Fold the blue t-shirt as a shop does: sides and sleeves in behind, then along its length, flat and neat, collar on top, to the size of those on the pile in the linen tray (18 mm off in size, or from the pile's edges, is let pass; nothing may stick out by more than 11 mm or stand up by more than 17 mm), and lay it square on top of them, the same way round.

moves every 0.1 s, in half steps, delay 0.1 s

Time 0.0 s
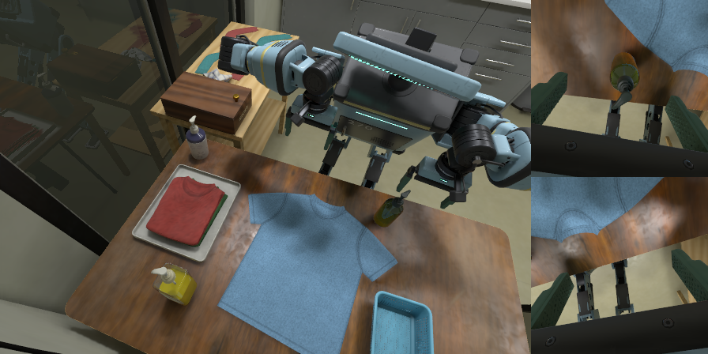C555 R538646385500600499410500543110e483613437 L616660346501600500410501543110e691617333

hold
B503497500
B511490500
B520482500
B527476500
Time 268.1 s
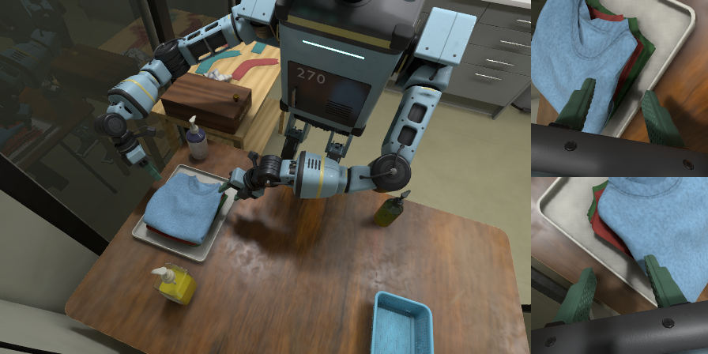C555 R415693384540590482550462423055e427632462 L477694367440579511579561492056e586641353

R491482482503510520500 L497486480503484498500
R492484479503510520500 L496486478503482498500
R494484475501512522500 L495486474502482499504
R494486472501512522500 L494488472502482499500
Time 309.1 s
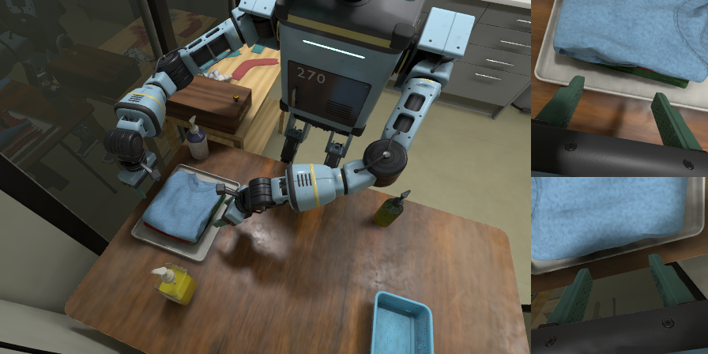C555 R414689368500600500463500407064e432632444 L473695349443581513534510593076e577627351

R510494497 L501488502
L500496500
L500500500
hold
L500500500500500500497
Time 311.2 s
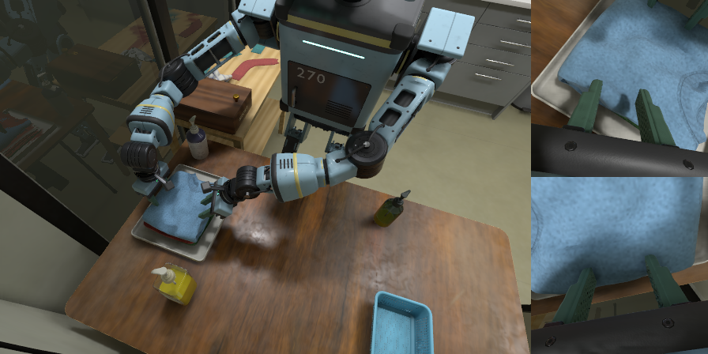C555 R422698365500600500463500407056e436636441 L457693351432573498499502600039e568628358

R500518500 L488514501502492503500
R500516500 L488522501
R500516500 L491530502
R500514500 L493536500
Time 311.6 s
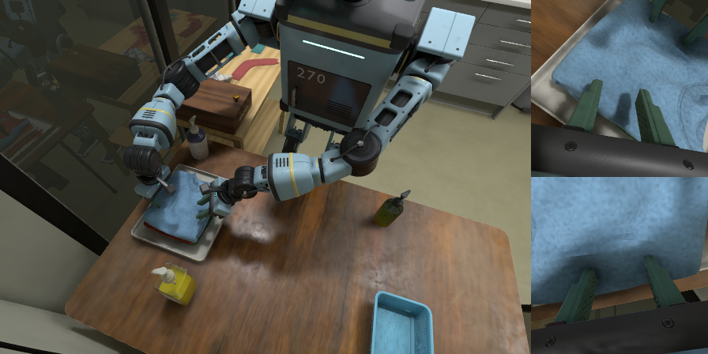C555 R422702365500600500463500407053e437638441 L455696351430572495493500600039e565631361

R500514500 L494536499
R500512500500500500503 L496530501
L497518500
hold
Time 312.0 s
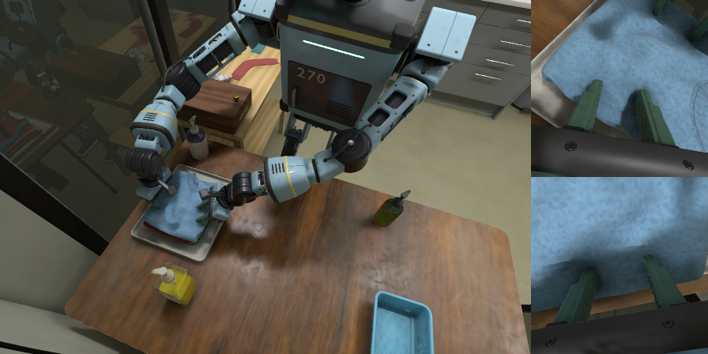C555 R422704365500600500463500407056e437639440 L453703351430572496493500600039e562635367

R500504500500500500497
hold
hold
hold
R500498500 L500490500
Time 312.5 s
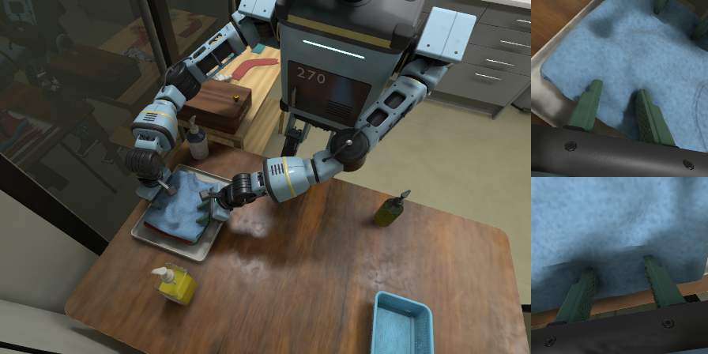C555 R422705365500600500463500407053e437639440 L453704351430572496493500600039e562636368

R500490500 L500480500e506480481
R500484500 L502474499e506476478
R500478500 L503472498500500500504
R500474500 L506472498
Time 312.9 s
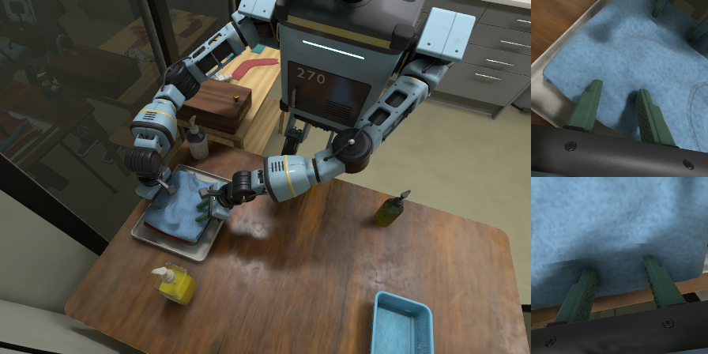C555 R422703365500600500463500407053e437638441 L453700351430572495493500600039e563633364

R500476500500500500505e491484504 L507476500499504498511
R500474500 L510480497495508496500
R498470501500500500510 L512480499495510496510
R501470502 L516482498495512494500
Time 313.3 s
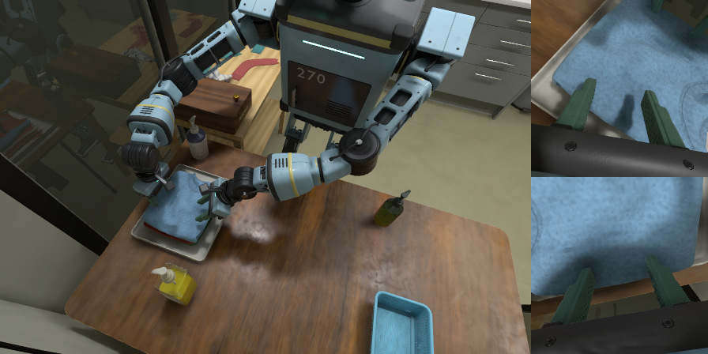C555 R422697365499600500463500407058e435635442 L455695351431572496496502600052e565629360

R498470504500500500509 L522482496495512494509
R496470505 L528482497494512495500
R498470507500500500509 L532484496494512495510
R498470507 L535486497494512495500
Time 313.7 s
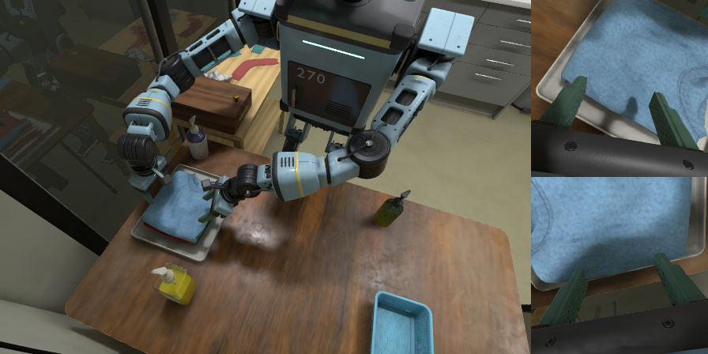C555 R421690366500600500463500407075e433633443 L460691350434575499505506600071e569625355

R496470508502500499508 L536488495496512495509
R496470511 L539490496496512495500
R496472511500500500507 L542490496494512495508
R496474511 L543492498494512495500e532478476
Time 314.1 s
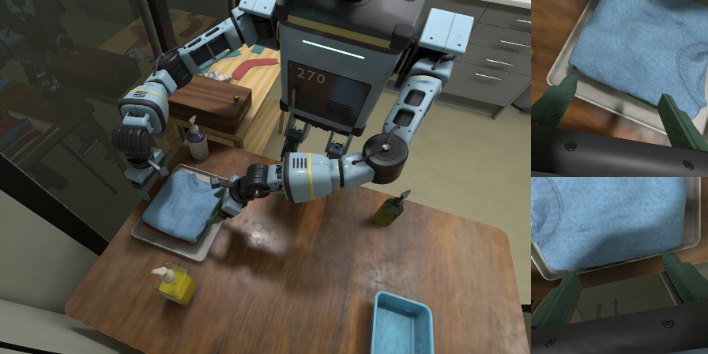C555 R421683368500600500463500407093e431630445 L468688349437578502514509599090e576622349

R496476511500500500505 L543496498496510495506
R496478511 L539496496496508495500
R496482511500500500505 L538498497496508495505
R496484508 L535500497498508497500
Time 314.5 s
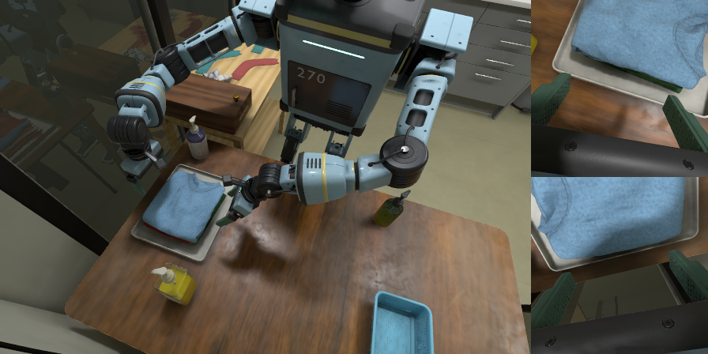C555 R420678370500600500463500407105e430628447 L477686348440580503522513597104e584618345

R498486507 L528500497498506497500
R498492504 L516500498499504498500
hold
hold
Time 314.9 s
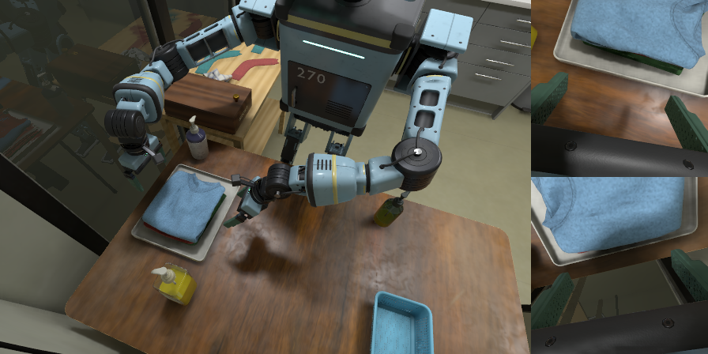C555 R419675371500600500463500407109e429627449 L483686348442581505527514595109e588617342

hold
R501494502498500501500 L507494500
R504486505496500501500 L516486501
R503482508496500501500 L520480500
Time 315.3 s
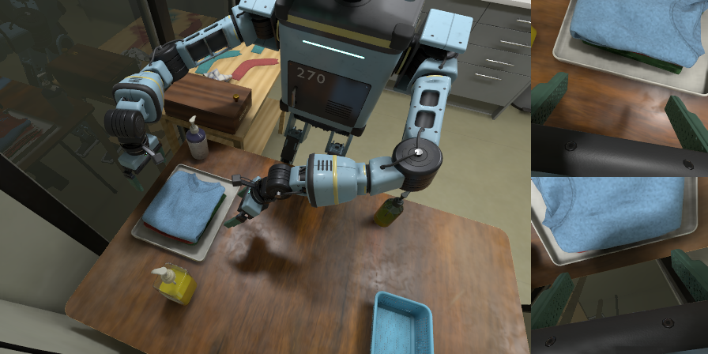C555 R419675372499600499463499407109e429627449 L484686348442581505527514595109e589617342

R503480508494500502500 L521480502
R503478508494500502500 L526478501
R503474508494500502500 L527474503e526476488
R504472509492500503500 L528474501e529474489
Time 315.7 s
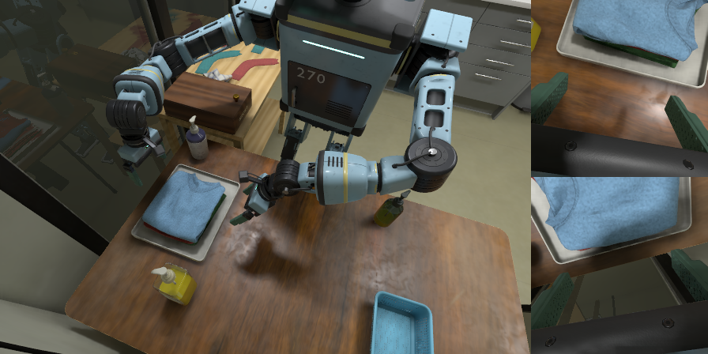C555 R420670373498600495463495407109e427626453 L489681348442581505527514595109e594614340

R504472509492500503500 L530474500
R506472511492500503500 L533472501
R504472509492500503500 L531472502
R504474509492500503500 L528474501
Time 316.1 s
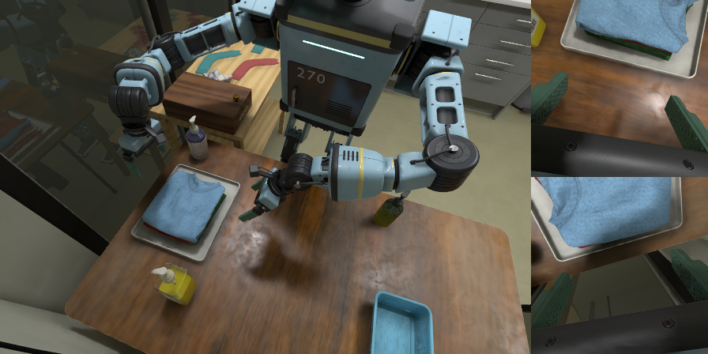C555 R421664375495599489463488408109e425624458 L496675348442581505527514595109e601609337

R503476510494500502500 L527476500
R504476509494498502500 L526476501
R503480508494500502500 L523478501
R502484506494500502500 L520482500
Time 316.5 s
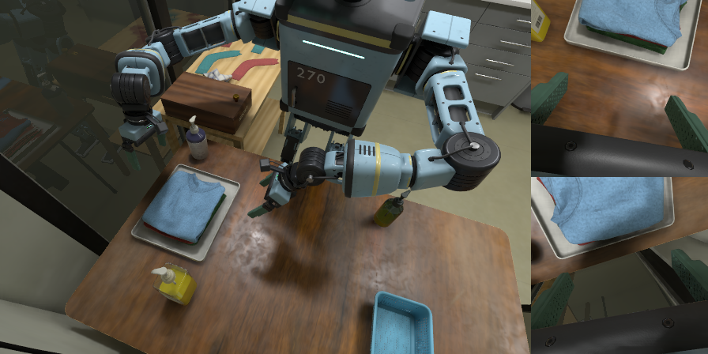C555 R421658378493598484464482408109e424622462 L502669348442581505527514595109e608606336

R502486503 L516486501
R501490502498500501500 L508492501
hold
hold
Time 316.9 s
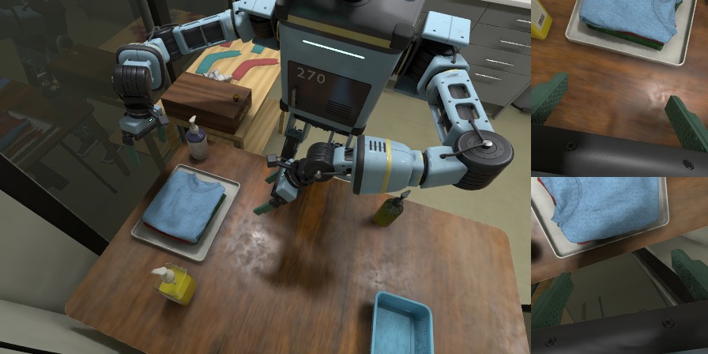C555 R422655378492598481464479409109e424621464 L505666349442581505527514595109e611604335

hold
hold
hold
hold
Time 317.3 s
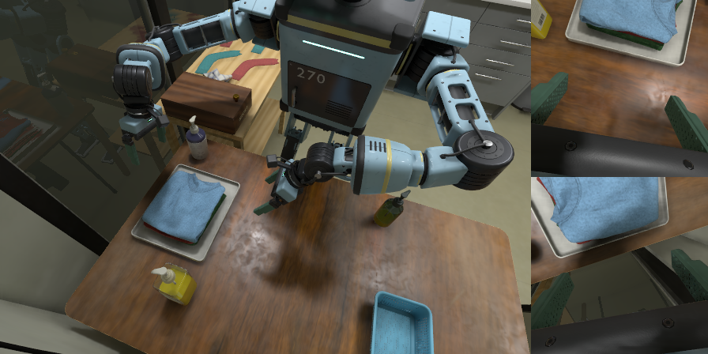C555 R422655379492598481464479409109e424621464 L505666349442581505527514595109e611604335

hold
hold
hold
hold
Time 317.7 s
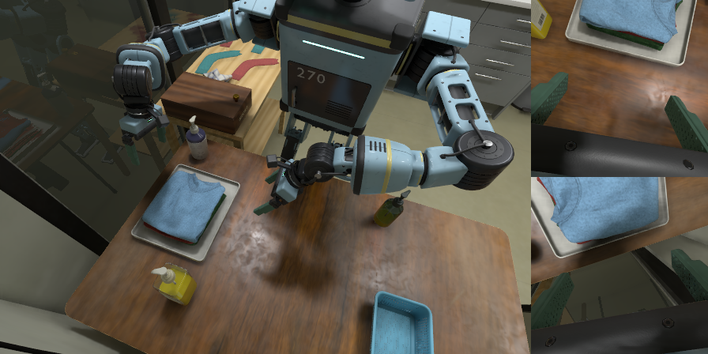C555 R422655378492598481464479409109e424621464 L505666349442581505527514595109e611604336

done
